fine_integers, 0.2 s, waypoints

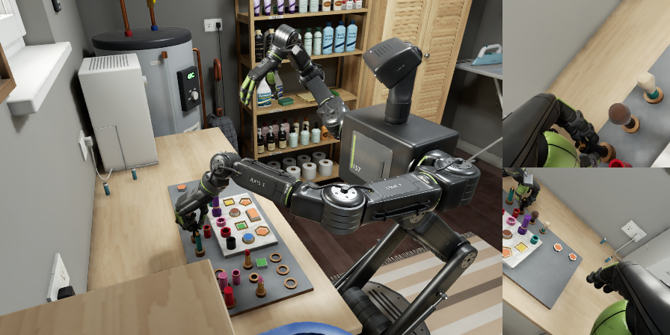R 289 -381 294, 0 -1 -100, 100 0 0, 96, tips 15 -12 123, 21 106 124, 4 106 125, -13 107 122, -28 104 102. L 640 -98 68, 0 1 -100, -92 39 0, 8, tips 15 -33 124, 24 -56 126, 6 -56 125, -10 -40 64, -21 -39 58. Camera 786 659 674, -34 -80 -49, -91 41 -3
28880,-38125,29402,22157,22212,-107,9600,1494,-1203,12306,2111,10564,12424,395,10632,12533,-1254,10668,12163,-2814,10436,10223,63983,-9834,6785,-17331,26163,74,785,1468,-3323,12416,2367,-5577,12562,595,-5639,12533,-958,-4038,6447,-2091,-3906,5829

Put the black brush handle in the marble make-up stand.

28854,-38130,29393,22165,22220,-113,9600,1492,-1200,12307,2112,10562,12425,393,10631,12533,-1256,10666,12164,-2815,10434,10224,63886,-9596,8962,-17350,26147,62,0,1568,-4523,12016,2267,-4877,12262,595,-5039,12233,-958,-4038,6147,-1991,-3906,5529
